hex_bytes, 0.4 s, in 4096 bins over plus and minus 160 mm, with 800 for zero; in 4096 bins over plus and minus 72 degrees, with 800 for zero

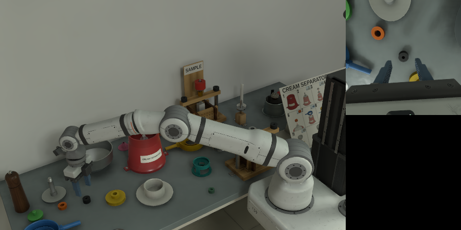R -394 997 1154, 1 100 0, 40 0 92, 52. Base. Camera 1065, -3 52 85, 100 6 0

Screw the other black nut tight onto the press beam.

7F88058857FF7FF7F0868800800800
